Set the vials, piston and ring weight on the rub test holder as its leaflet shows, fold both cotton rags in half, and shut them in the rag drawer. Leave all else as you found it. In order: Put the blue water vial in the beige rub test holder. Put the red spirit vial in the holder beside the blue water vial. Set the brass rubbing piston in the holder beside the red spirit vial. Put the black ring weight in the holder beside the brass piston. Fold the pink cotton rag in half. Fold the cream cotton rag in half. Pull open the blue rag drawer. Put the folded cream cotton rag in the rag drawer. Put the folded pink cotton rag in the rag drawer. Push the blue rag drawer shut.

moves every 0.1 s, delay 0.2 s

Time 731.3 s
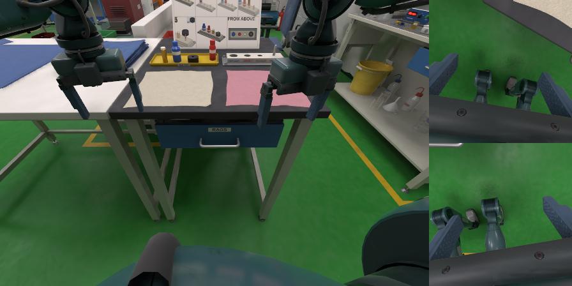C544 R540559334500600500597500524110e599488290 L441560343500600500597500524110e397517284

hold
R500499500 L500498500
R500495500e500494500 L500494500e500494500
R500488500e500488500 L500489500e500488500
R500483500e500482500 L500483500e500483500
R500479500e500480500 L500479500e500480500
R500474500e500478499 L500474500e501477500
R500474500e500478499 L500474500e501477500
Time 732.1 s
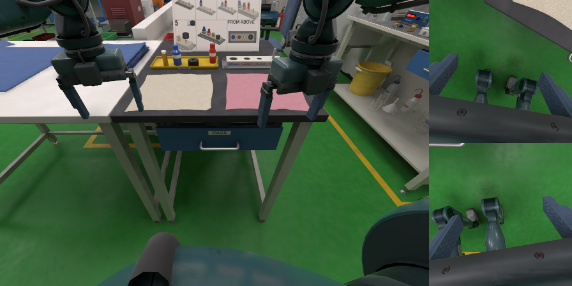C544 R540559334500600500597500524110e599486290 L441559343500600500597500524110e397516284

R500477500e500478500 L500477500e500478500
R500478500e500478500 L500478500e500478500
R500479500e500478500 L500480500e500478500
R500479500e500478500 L500479500e500478500
R500478500e500478500 L500478500e500478500
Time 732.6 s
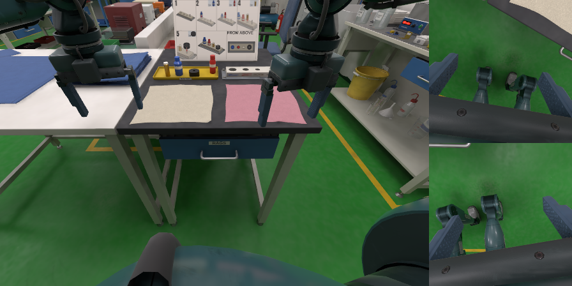C544 R540557334500600500597500524110e599486289 L441558343500600500597500524110e398515284

R500478500e500478500 L500477500e500478500
R500477500e500478500 L500478500e500478500
R500478500e500478500 L500478500e500478500
R500478500e500478500 L500478500e500478500
R500479500e500478500 L500479500e500479500
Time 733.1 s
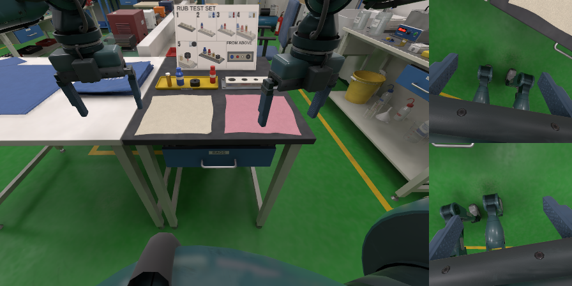C544 R540557334500600500597500524110e599486289 L441558343500600500597500524110e398515284

R500478500e500478500 L500478500e500478500
R500478500e500478500 L500478500e500478500
R500479500e500479500 L500479500e500479500
R500480500e500479500 L500480500e500479500
R500480500e500479500 L500480500e500479500
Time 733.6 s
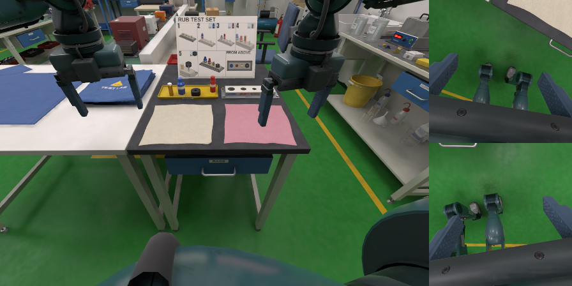C544 R540557334500600500597500524110e599486289 L441558343500600500597500524110e398515284

R500482500e500479501 L500482500e499480500
R500488500e500482502 L500488500e499484500
R500494500e500490502 L500494500
hold
hold
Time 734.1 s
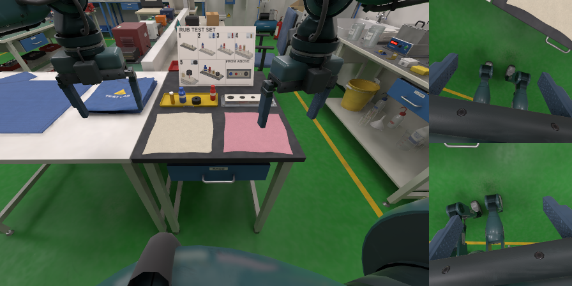C544 R540559334500600500597500524110e599487290 L441560343500600500597500524110e397517284

hold
hold
hold
B503500502
B512501505
B525501511
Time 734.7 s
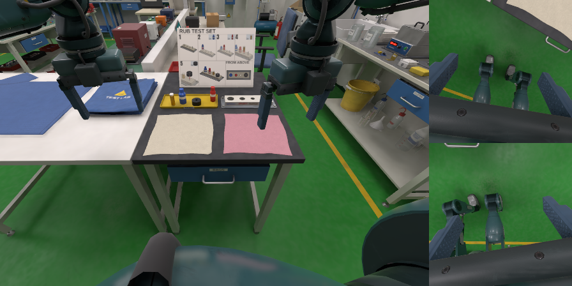C544 R540559334500600501597500524110e599488290 L441560343500600500597500524110e397517284

B538502516
B548503521
B557504525
B563505528
B566505529
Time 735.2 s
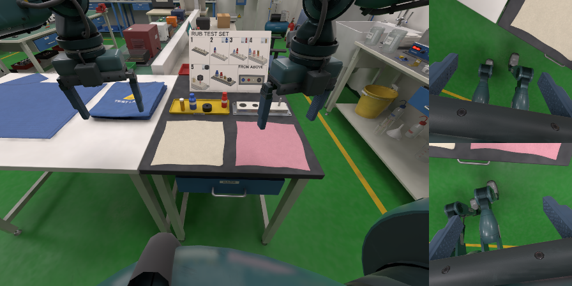C544 R540559334500600501597500524110e599488290 L441560343500600500597500524110e397517284

B566505529
B565505529
B561504527
B555504525
B546503521
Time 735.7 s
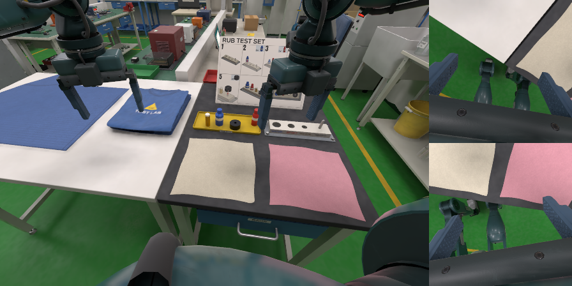C544 R540559334500600500597500524110e599488290 L441560343500600500597500524110e397517284

B536502516
B524501510
B511501505
hold
hold
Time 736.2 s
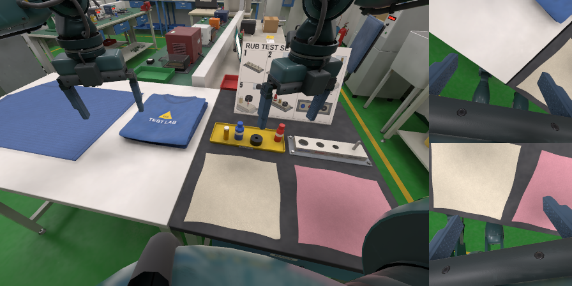C544 R540559334500600500597500524110e599488289 L441560343500600499597500524110e397517284

hold
hold
hold
hold
hold
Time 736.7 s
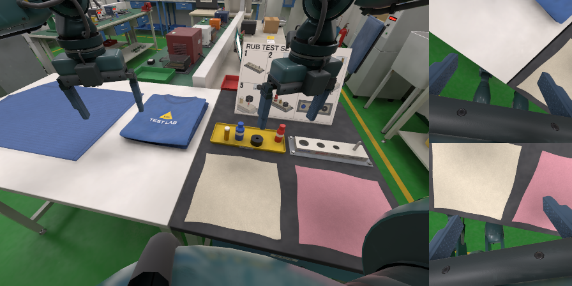C544 R540559334500600500597500524110e599488290 L441560343500600500597500524110e397517284

R501500500
R503499501500501500500
R507497503501503500500
R512496505502506501500
R516494505502508501500
R520493505502509501500e512502487
R523493506502511502500e513503484
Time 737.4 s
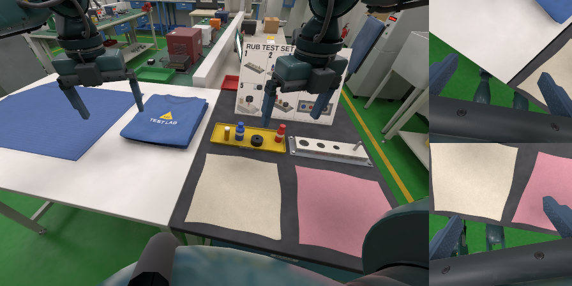C544 R544558335499600502598501518110e603489287 L441560343500600500597500524110e397517284

R527493507503512502500e516506482
R530494506503514503500e519511481
R532494505502515504500e521513481
R533496503501515504500e521516481
R533499502501516505500e521519481
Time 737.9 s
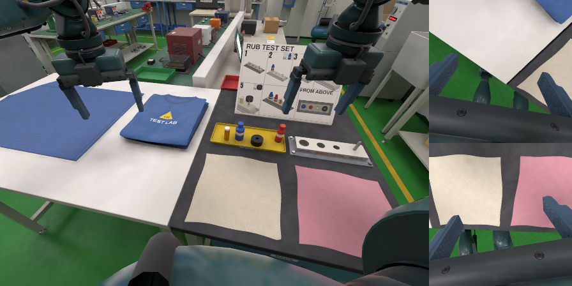C544 R558555338495600507600505496110e612493278 L441560343500600500597500524110e397517284

R532502500501516506500
R530505500500516507500
R526509499498515507500
R522513499497514508500e517531489
R517516499497513508500e516537494
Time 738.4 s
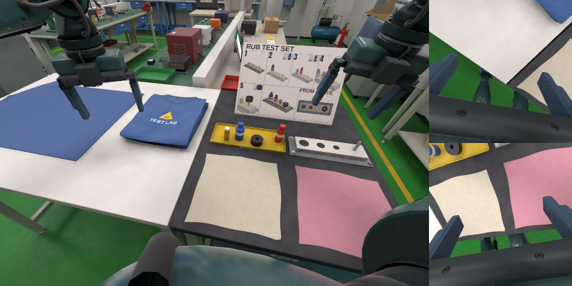C544 R574555338486598510593516468110e623506268 L441560343500600500597500524110e397517284

R511518500496512508500e514539498
R505519501495510508500e510536502
R498520502495507507500e506536509
R492521504494505507500e503535514
R487520505494504506500e501534518
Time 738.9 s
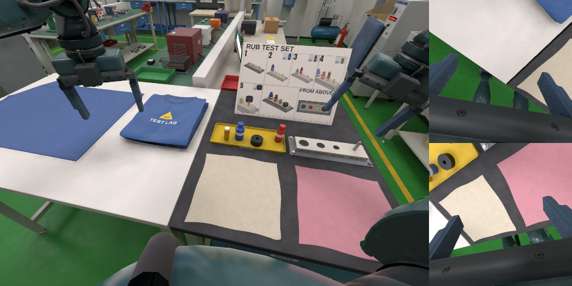C544 R580564338473596508581527448110e629525268 L441560343500600500597500524110e397517284

R482518506494502504500e497531521
R477514507495500502500e494527525
R475513508495499501500e491521528 Le500499499
R474509509496498499500e489515530
R472505509497497497500e487510531
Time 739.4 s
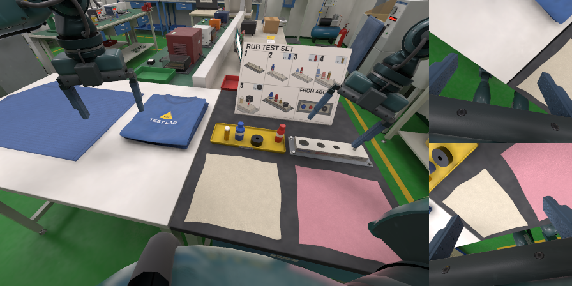C544 R572574341466594499577528442110e627541279 L441560343500600500597500524110e397517284

R472503509498497496500e485505531
R475501508499497495500e484501529
R477499508500497493500e483498528
R478497507501497492500e484492526
R481495507501497492500e484489523
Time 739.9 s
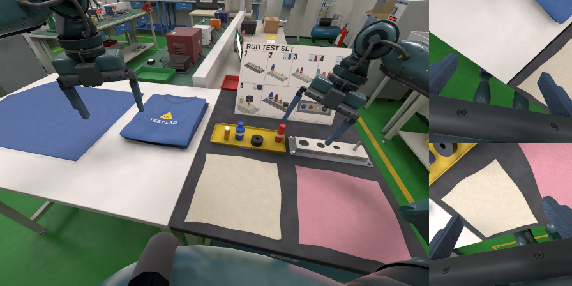C544 R558576346472596493581519445110e619543295 L441560343500600500597500524110e397517284

R485493507502498492500e485489521
R487493506502498492500e485488517 Le500499500
R489494506503499492500e487487514
R491493506503499493500e488487512
R493493505503499493500e489487510
